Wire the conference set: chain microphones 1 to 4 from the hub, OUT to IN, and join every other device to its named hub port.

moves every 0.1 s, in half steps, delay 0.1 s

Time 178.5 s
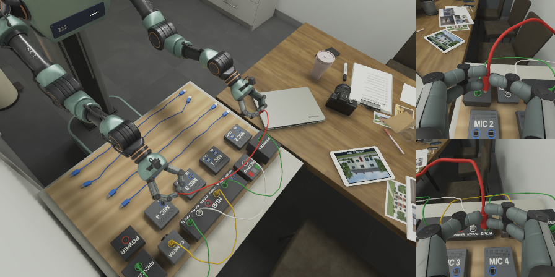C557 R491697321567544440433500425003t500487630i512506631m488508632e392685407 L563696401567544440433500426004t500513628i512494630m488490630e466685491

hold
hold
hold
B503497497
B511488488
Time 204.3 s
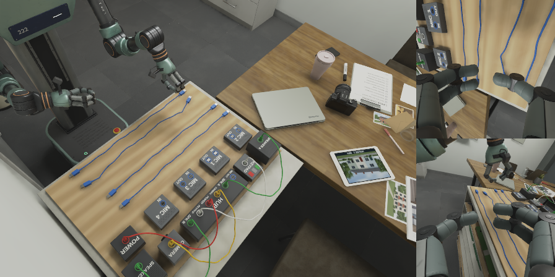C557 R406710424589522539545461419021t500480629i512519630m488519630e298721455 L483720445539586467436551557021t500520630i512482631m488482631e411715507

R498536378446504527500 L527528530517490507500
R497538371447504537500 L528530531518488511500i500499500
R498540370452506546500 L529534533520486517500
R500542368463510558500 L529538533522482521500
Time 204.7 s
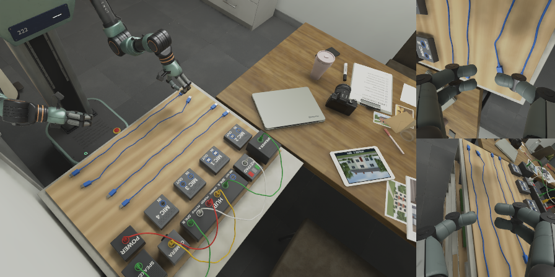C557 R405718399582553524554445436024t500479629i512520630m488520630e297721430 L489726452535591480429540557024t500521630i512480631m488480631e417713509

R501544375477514564500 L527536527522482521500
R502542385488518567500 L521534524519484521500
R502540395497524568500 L517532519517484519500
R503542408499530568500 L512528516516486518500
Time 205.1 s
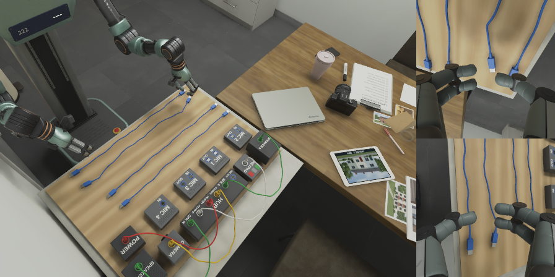C557 R405728373552585508569463437024t500479629i512520630m488520630e317717414 L494734457522598497417520553024t500522630i512480631m488480631e425709507

R505542420498532566500 L509526510515488516500
R505544434494528562500 L507524507511490515500
R504542448490522555500 L505522506508490512500
R502540469488516546500 L503520506508494509500
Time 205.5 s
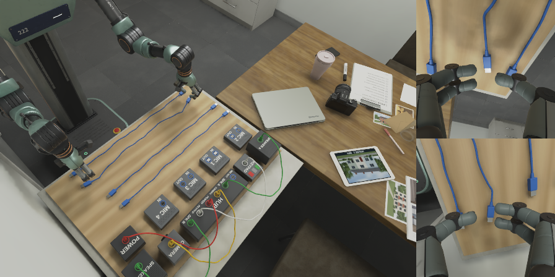C557 R405738356511599499564492424024t500479629i512520631m488520630e341706407 L496740459510599508412505546024t500522630i512480631m488480631e430704504

R504532486488510535500 L498516504505496506500
R501520499492504521500 L499508501503498503500
R500508500495500507500
hold
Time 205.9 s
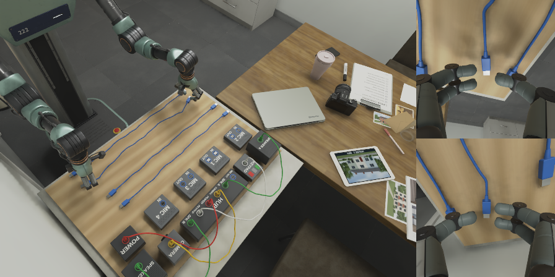C557 R405743352489599493560501420024t500479629i512520631m488520630e351699407 L496743460506599512410500544024t500522630i512480631m488480631e432702502

hold
R497520500500506500500 L493522493500490500500
R499542499500512500500 L492544485500482500500
R499544499 L495544488500486500500
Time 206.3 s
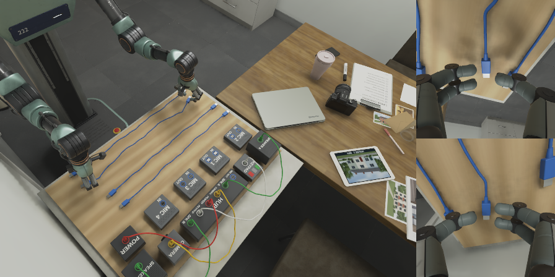C557 R405746352489599492558500419024t500479629i512520630m488520630e351700407 L495746459505599512408500540024t500522630i512480631m488480631e432702502

R499528499t500503500i500497500m500497500 L497526494t500496500i500503500m500503500
R499514501t500505498i500498499m500498499 L497514500t500496499i500503499m500503499
R497508503t500504500i500497500m500497500 L497510503t500497500i500503500m500503500
R499504501t500504500i500495500m500495500 Lt500496500i500505500m500505500
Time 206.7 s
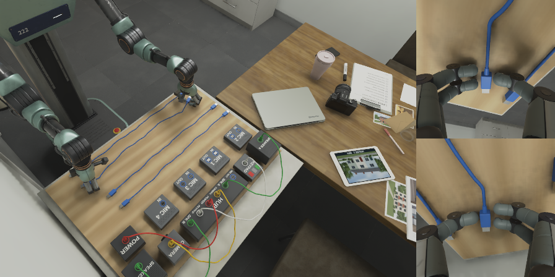C557 R405752351489599493556500417018t500483629i512518630m488518630e351700407 L495752458505599512407500536018t500518629i512483630m488483630e431702501

R499502501 L499502501m500505500
R499502501t500503500i500496500m500495500 Lt500497500i500505500m500505500
Rt500498500i500496500m500500501 Lt500501500i500504501m500505500
Ri500496501m500501500 Li500504501m500500499
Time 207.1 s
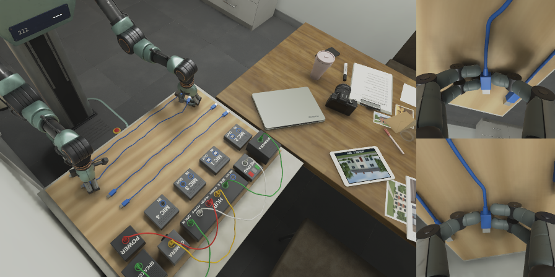C557 R405752351489599493556500417012t500485629i512513630m488514631e351700407 L496752458505599512407500536011t500516630i512487630m488487631e431702501

Ri500496501 Li500504501m500499500
Ri500496501 Li500505501
Ri500496501
Ri500496500 Li500505500
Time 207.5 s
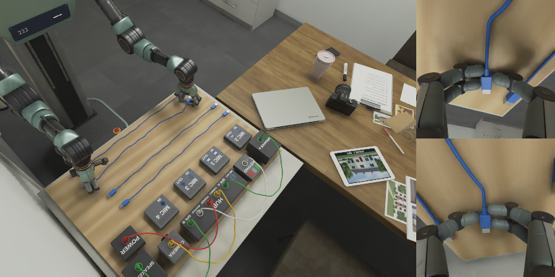C557 R405752351490599493556500417013t500483629i512510630m488515631e351700407 L496752458505599512407501536012t500517630i512491631m488487631e431702501

Ri500495500 Lt500498500i500501500m500501500
Lt500493497i500503498m500505498
Rt500504499i500499500m500498499 Lt500488494i500506496m500508496
Rt500509496i500496497m500494497 Lt500486492i500510494m500511494
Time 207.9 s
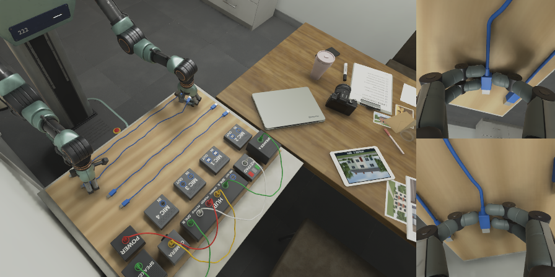C557 R405752351490599493556500417011t500483629i512507630m488515630e351700407 L496752458505599512407500536008t500515629i512492630m488488631e431702501

Rt500513493i500492495m500491495
Rt500512493i500490495m500490495 Li500510495
hold
Rm500491496
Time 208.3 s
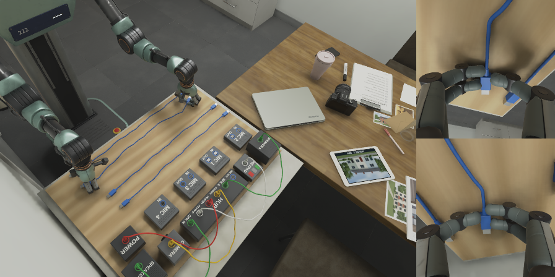C557 R405752351490599493556500417007t500486628i512508629m488513629e351700407 L495752458505599512407500536007t500514629i512492629m488488630e431702501

Rt500512493m500491496
R497496503 L496496501
R498478504500502500500 L496478501
R503456506500504497500 L494456497499496499500
R507432505494516487500 L495428491491486490500
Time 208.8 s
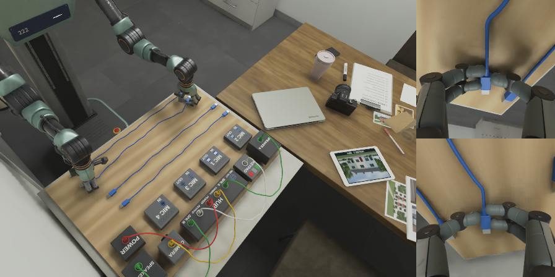C557 R405750352489599493556500417007t500486629i512508630m488513629e351700407 L495750458505599512407500536007t500514629i512492630m488488630e430702501

R508420506487528477500 L494416487481476479500
R512414505482538468500 L494408481472464472500
R517414504481544461500 L496408474463458468500
R523418498483548454500 L502412469456456469500
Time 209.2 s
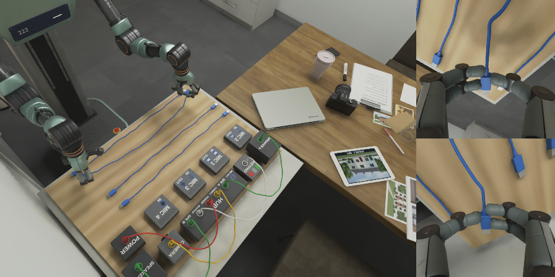C557 R408734352505599484536483408007t500486629i512508630m488513629e349703410 L495733454519598499403519516007t500514629i512492630m488488630e428705502

R526422493484546452500 L508420464453456472500
R533422486487546450500 L514418455450458475500
R538422482488544448500 L517420450449460479500
R544422477491542446500 L524420443447462483500
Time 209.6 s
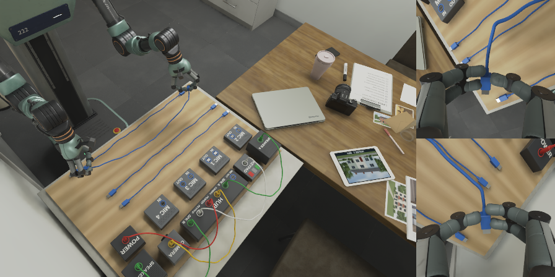C557 R415718350530590468496468405007t500486629i512508630m488513629e346706414 L497716445541588477409536478007t500514629i512492630m488488630e424708503

R550420469494540446500 L532418436446464484500
R560414456494538443500 L541414423443468487500
R569414448497534443500 L547416415442472490500
R575414440499530445500 L556416409445476493500
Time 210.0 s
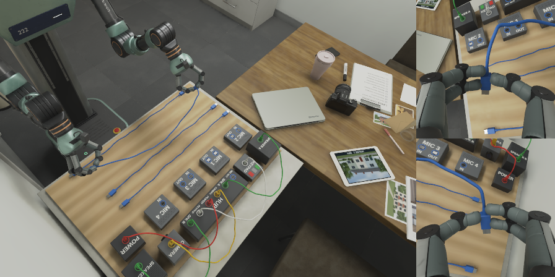C557 R427701342551572454458474413007t500486629i512508630m488513629e348705413 L505699430557571458423529444007t500514629i512492630m488488630e423706499

R576418434500524452500 L557422411452482495500
R579420429499520457500 L563424408459486497500
R582424426499516463500 L564430407465490497500
R576434429499512472500 L561438412470494497500
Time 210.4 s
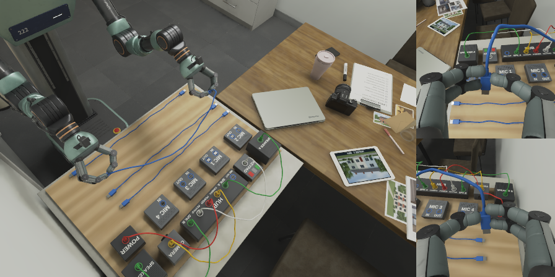C557 R446683326564552444437493422007t500486629i512508630m488513629e356693404 L520682409565552445432508427007t500514629i512492630m488488630e431692487

R566444435498508480500 L555448423479496498500
R554454446498504486500 L546456437485498498500
R539466459499502490500 L534466454490500498500
R520482477499502496500 L518480475496500498500
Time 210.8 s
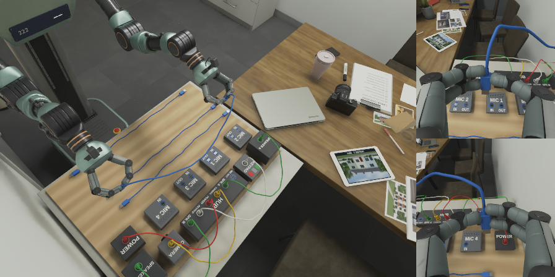C557 R457674315567545441434500425007t500486629i512508630m488513629e362681398 L529674396567545441434500425007t500514629i512492630m488488630e436681481

R505490493
hold
hold
hold
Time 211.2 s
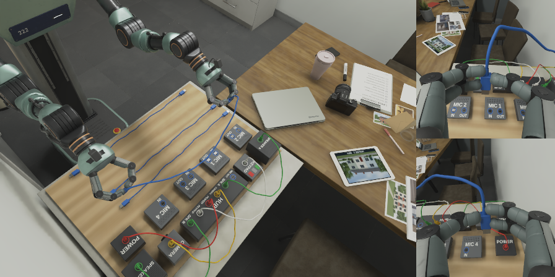C557 R459672313567544440433500425007t500486629i512508630m488513629e363676396 L531672394567544440434500425007t500514629i512492630m488488630e438676480

hold
hold
L498498504
L498498504
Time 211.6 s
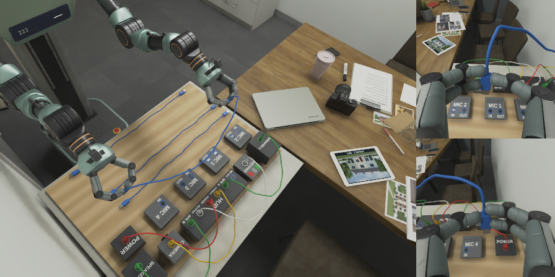C557 R459672313567544440433500425007t500486629i512508630m488513629e363676396 L531672394567544440434500425007t500514629i512492630m488488630e438676480

hold
hold
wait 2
B501502500
B505508501
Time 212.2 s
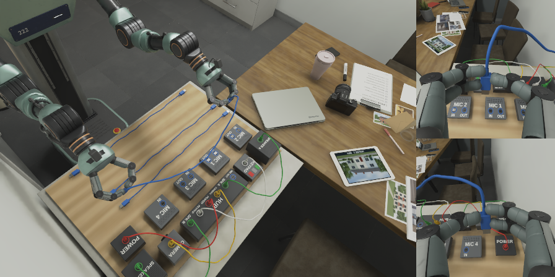C557 R459672313567544440433500425007t500486629i512508630m488513629e363676396 L531672394567544440434500425007t500514629i512492630m488488630e438676480

B512517503
B520528505
B526537506
B531545508
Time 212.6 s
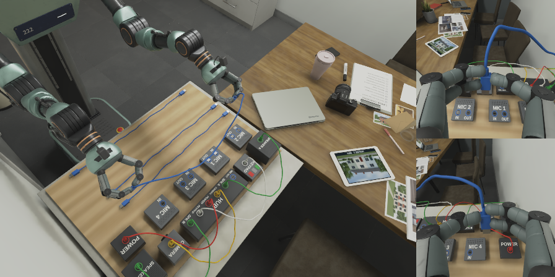C557 R466672316568544441434500425007t500486629i512508630m488513629e371676398 L537671396568543441434500425007t500514629i512492630m488488630e445676482

B535551509
B538554509
B540557509
B540558510
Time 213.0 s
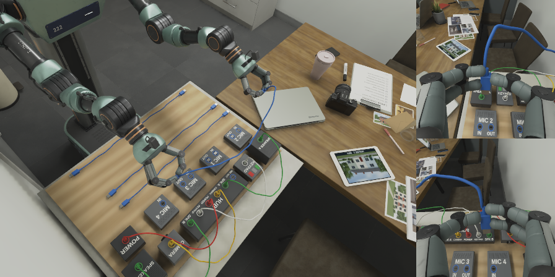C557 R499672326569544443436500423007t500486629i512508630m488513629e405676407 L568672409569544443436500423007t500514629i512492630m488488630e476676493

B538556510
B536553509
B533547508
R493496501 B528541507
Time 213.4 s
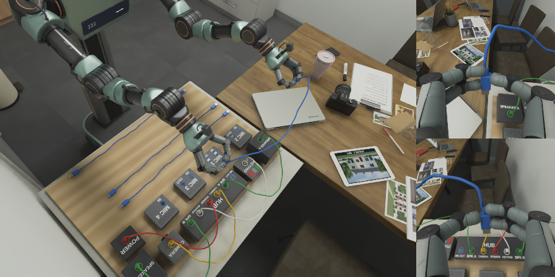C557 R531673338570544444438500422007t500486629i512508630m488513629e432677415 L598673422571544444438500421007t500514629i512492630m488488630e501676503

B524534506
B516523504
B510514503
hold
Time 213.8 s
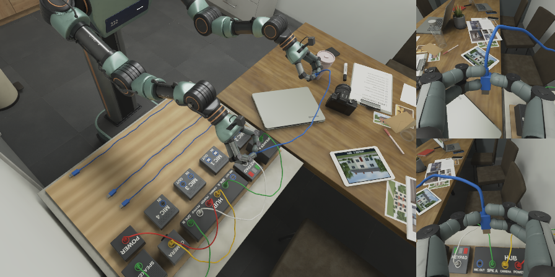C557 R549672345571544445439500421007t500486629i512508630m488513629e447677420 L615673430571544445439500420007t500514629i512492630m488488630e514676509

hold
hold
hold
hold
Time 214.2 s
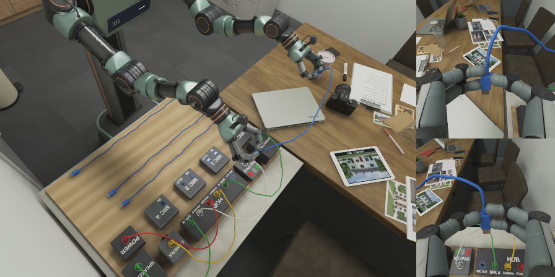C557 R548672344571544445439500421007t500486629i512508630m488513629e447676420 L613672430572543446439500420007t500514629i512492630m488488630e514676509

hold
hold
hold
hold
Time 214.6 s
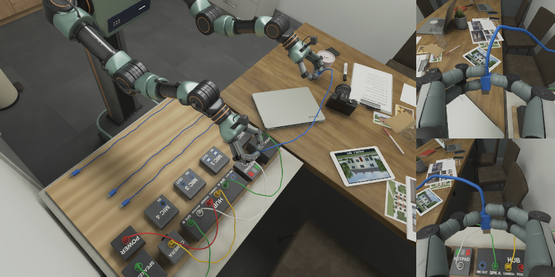C557 R549672345571544446439500421007t500486629i512508630m488513629e447676420 L615672430572544446440500420007t500514629i512492630m488488630e515676509

hold
hold
R498504501e502502499 L498504501e502502499
R497516502e502514499 L497516502e502514499
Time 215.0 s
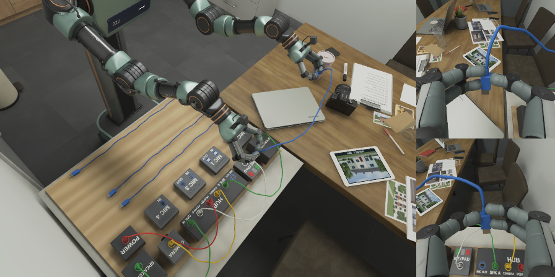C557 R549672344571544446439500421007t500486629i512508630m488513629e447676420 L614672430572544446440500420007t500514629i512492630m488488630e515676509

R497534502e502530499 L497534502e502530499
R498548501e500540500 L498548501e500540500
R498554501e500544500 L498554501e500544500
R498544501e502540499 L498544501e502540499
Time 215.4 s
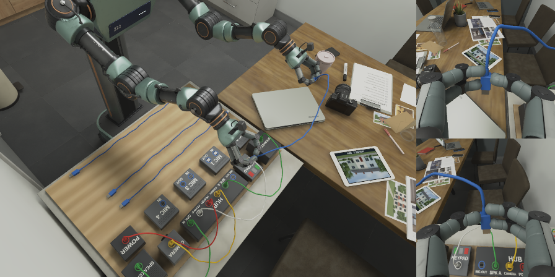C557 R549681344571544446439500421007t500486629i512508630m488513629e447683420 L614680430572544446440500420007t500514629i512492630m488488630e514682509

R497540502e502540499 L497540502e502540499
R497538502e502540499 L497538502e502540499
R497542502e502540499 L497542502e502540499
R498540501e502538499 L498540501e502538499
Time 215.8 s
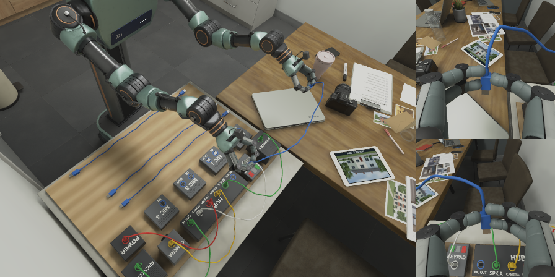C557 R549690345571544445439500421007t500486629i512508630m488513629e447692420 L614690430572544446440500420007t500514629i512492630m488488630e514692509

R498534501e503536498 L498534501e503536498
R497520502e505526496 L497520502e505526496
R497504502 L497504502
hold
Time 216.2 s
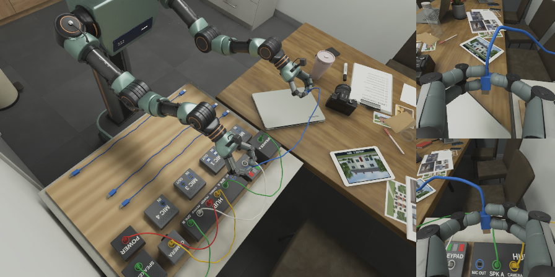C557 R549696344571544446439500421007t500486629i512508630m488513629e447700420 L614696430572544446440500420007t500514629i512492630m488488630e515700509

hold
hold
hold
hold
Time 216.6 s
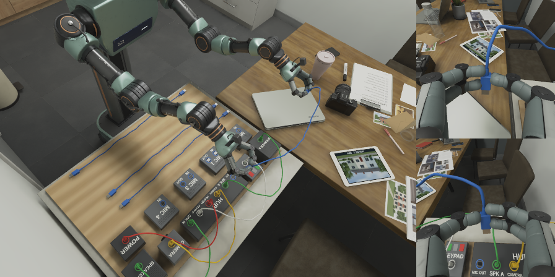C557 R549696345571544446439500421007t500486629i512508630m488513629e447700420 L614696430572544446440500420007t500514629i512492630m488488630e515700509

hold
hold
hold
R501524517494510489500
